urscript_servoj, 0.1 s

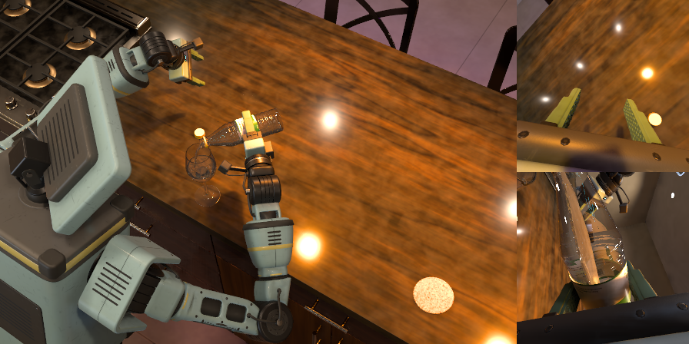R joints 47 44 -22 117 -108 30 -102, 558 -173 1154, 70 71 0, -1 1 100, 59. L joints 86 9 -42 72 -144 90 161, 684 89 1088, 55 -14 -83, -73 -56 -39, 66. Torso joints 476. Camera -327 -913 2600, 44 36 -82, 56 -83 -6
servoj([0.8161, 0.7696, -0.3759, 2.0386, -1.8906, 0.5311, -1.7815]) # right
rq_move(119) # right
servoj([1.5011, 0.1623, -0.7381, 1.2616, -2.5190, 1.5698, 2.8025]) # left
rq_move(103) # left
set_torso([0.476])

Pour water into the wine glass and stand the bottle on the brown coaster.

servoj([0.7952, 0.7558, -0.3630, 2.0301, -1.8818, 0.5509, -1.6971]) # right
rq_move(131) # right
servoj([1.5007, 0.1627, -0.7380, 1.2626, -2.5189, 1.5702, 2.8027]) # left
